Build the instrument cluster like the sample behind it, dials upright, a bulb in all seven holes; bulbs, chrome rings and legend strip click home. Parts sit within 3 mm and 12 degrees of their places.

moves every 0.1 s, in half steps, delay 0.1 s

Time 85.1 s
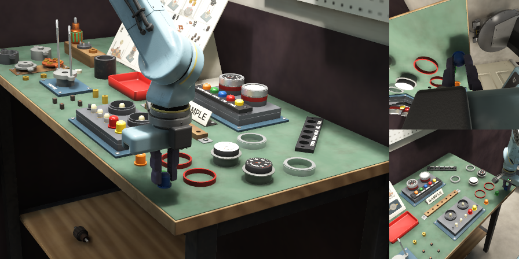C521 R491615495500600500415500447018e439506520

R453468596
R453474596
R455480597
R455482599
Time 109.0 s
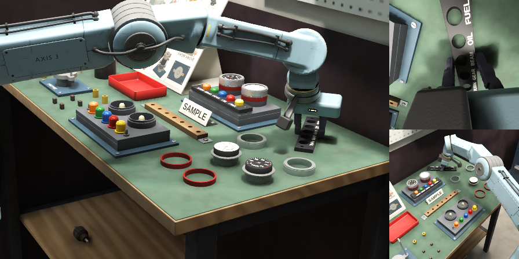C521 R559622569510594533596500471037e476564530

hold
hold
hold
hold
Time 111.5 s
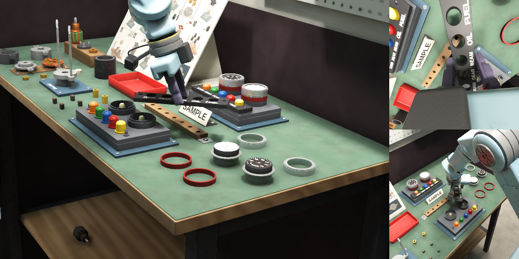C521 R494603563534594492474501404036e421501555

R397500493497564501500e425490538
R395504494497566501500e424498541
R399510494499564502500
R414516494499556502500
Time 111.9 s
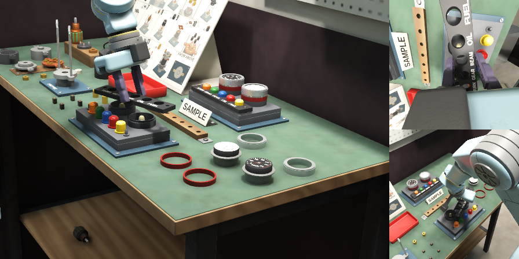C521 R472604562525594478432501427036e404498562

R444520497497540501500
R471520499497524501500
hold
R498502499500502500500
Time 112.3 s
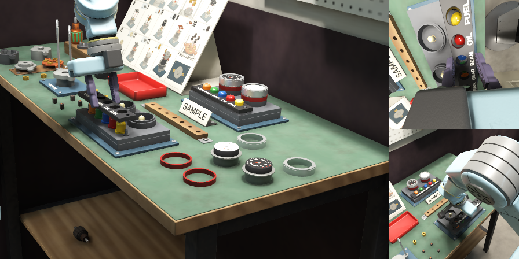C521 R461607561518594471415500447036e397500568

hold
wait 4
R498502499501500503500
R497506501
R498512499
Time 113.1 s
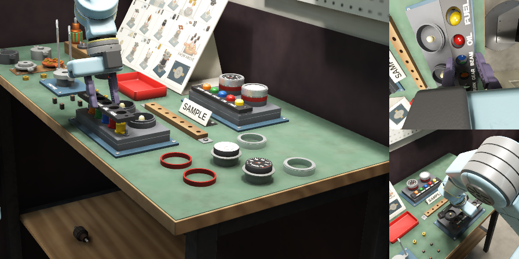C521 R461608561518594472415500447036e397500568

R500516500
R500514500
R500512500
R500508500
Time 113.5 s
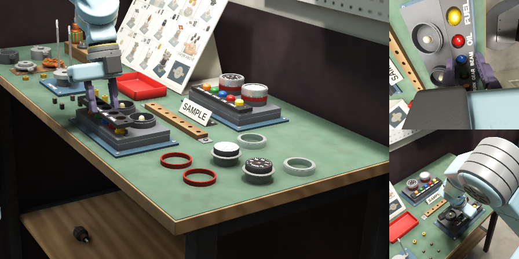C521 R461610561517594472415500448036e399501570

hold
hold
hold
R500506500
R500512500
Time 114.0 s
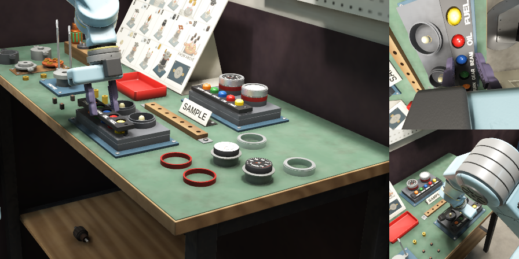C521 R461611561517594472415500447036e399502570

R500514500
R500512500
R498514499
R498516499
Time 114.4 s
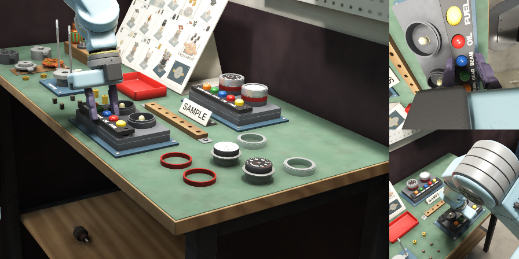C521 R461614561517594472415500447036e401503572

R499522497
R499528497
hold
hold
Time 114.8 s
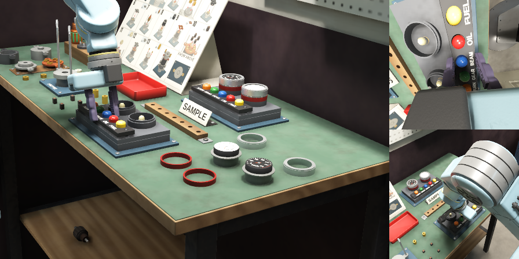C521 R461614561517594471415499447036e401503572

R498518499
R498512499
R500504500
R499500502
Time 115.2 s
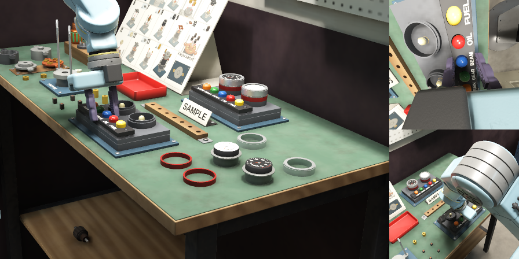C521 R461614561517594471415499447036e401503572

hold
R499498502
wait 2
R499498502502500501510
R499498502502500501506
hold
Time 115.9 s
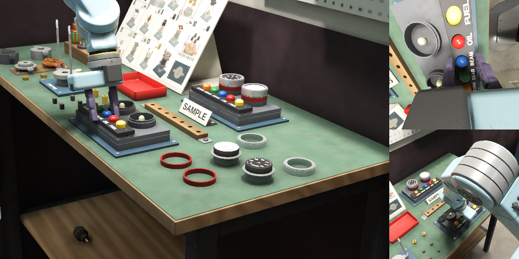C521 R461614561517594471415499447037e401503572

hold
hold
R500496500
R502486501
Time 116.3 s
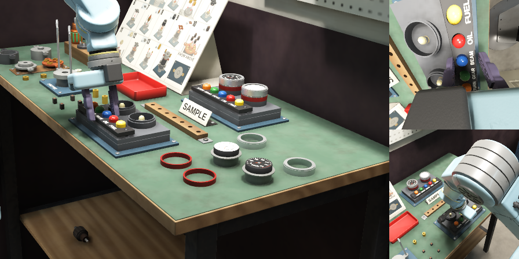C521 R461614561517595472415499447042e401503571

R502476501
R511472493502500501526
R526470477504500501500
R545474457507500504500
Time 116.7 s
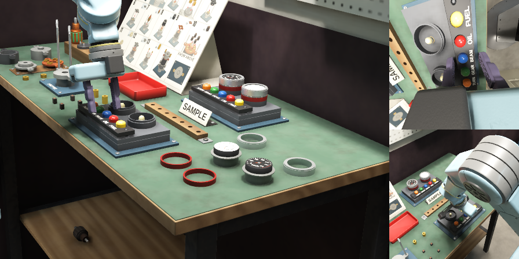C521 R462610561516595473415499447043e400501569

R560484443508500507500
R571492434510500507500
R572498430512500508500
R575500429513500506500
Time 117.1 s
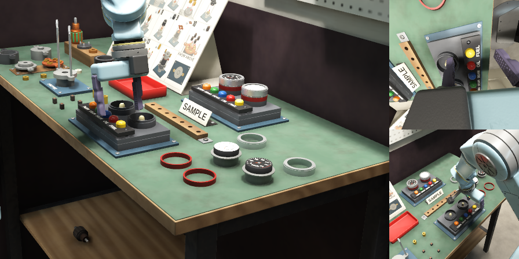C521 R476606548512597480415499447068e411498558

R575504429511500505500
R573510433510500507500
R571512432512500508500
R571516432513500506500
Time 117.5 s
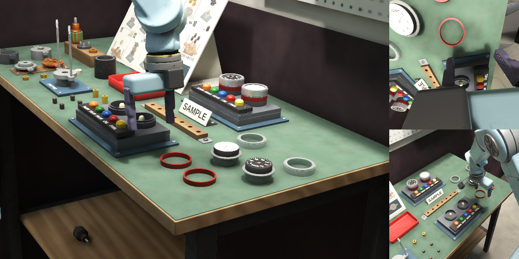C521 R492607533507599488415499447068e427500547

R571520432511500505500
R565528439510500507500
R560536443510500507500
R544536459509500505500
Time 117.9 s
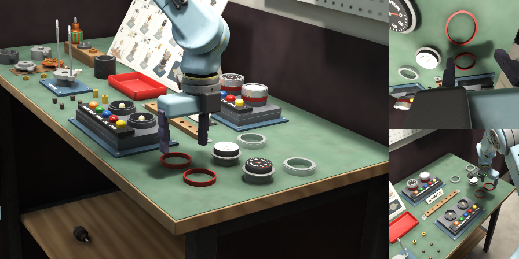C521 R506612518501600497415499447068e443508535

R524532478
R509522490502502501500
R503510499
hold
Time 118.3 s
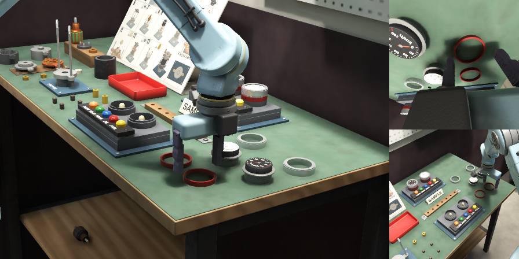C521 R511618514499600500415500447068e451514530

hold
R500500500
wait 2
R502506501
R504512501
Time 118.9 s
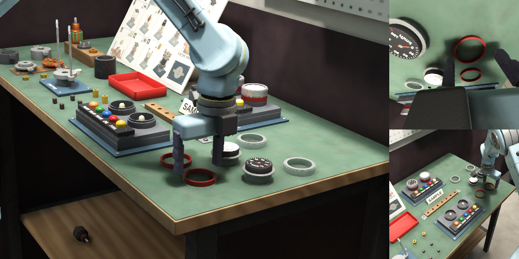C521 R511618514500600500415500448068e451515530

R504518501
R500522500
R498518499
R498510499500498500487
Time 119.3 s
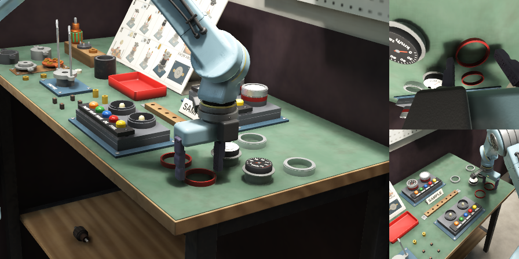C521 R512621514500600500415500448068e453517530

R499504497
hold
R498500499
hold
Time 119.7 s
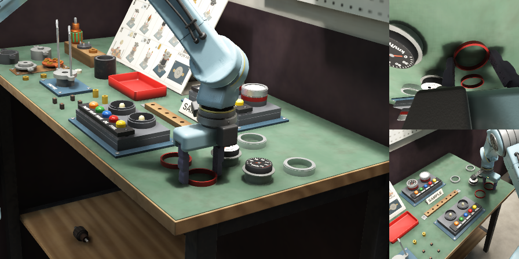C521 R511623514500600500415500447059e454517529

R500500500500502500495
hold
R500498500
R500488500
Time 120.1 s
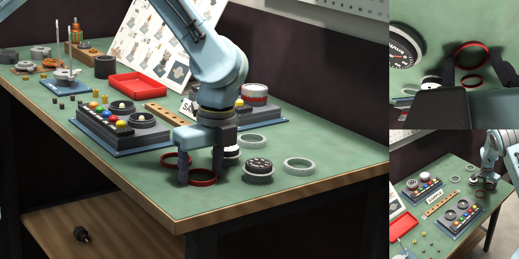C521 R511623514500600500415500448058e453517529

R497476501
R491468514500496500500
R480468531
R466466554500494500500
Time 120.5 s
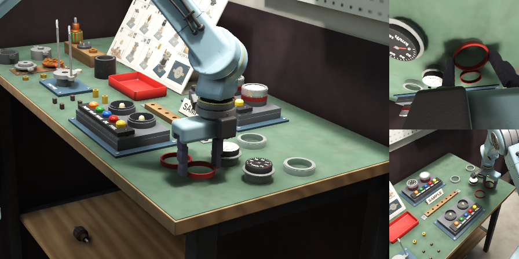C521 R510619515500600500415500447058e451514530

R455466570500492500500
R450470579500492500500
R450474581500492500500
R449478583500492500500
